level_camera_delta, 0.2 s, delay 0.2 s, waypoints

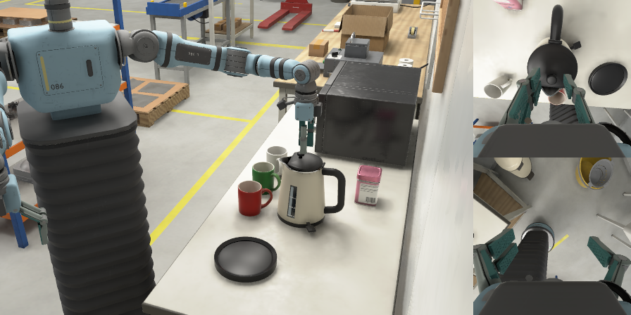R -456 604 779, 0 100 0, -91 0 -41, 120. L 202 670 1360, 3 100 0, -26 1 -96, 42. Camera 930, -1 46 89, 100 1 0

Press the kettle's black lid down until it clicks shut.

R500500500500500500501 L491539503500500503500
